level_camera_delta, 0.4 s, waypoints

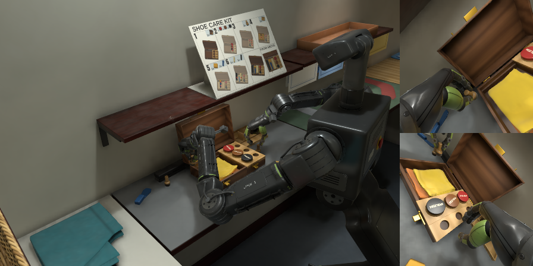R 197 831 1395, 0 100 -1, -94 0 35, 30, tips 15 25 124, 23 69 126, 6 70 125, -10 40 66, -21 39 59. L -82 803 1252, -8 99 15, 53 17 -83, 5, tips 15 -36 124, 24 -57 125, 6 -54 125, -10 -43 56, -22 -42 51. Base. Camera 913, -3 48 88, 100 6 0

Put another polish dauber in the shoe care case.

R514514539501527500502t500499500i500501500m500501500r500500500l500500500 L500499500500500500495t501489497i498507497m500503499r500501500l500500500
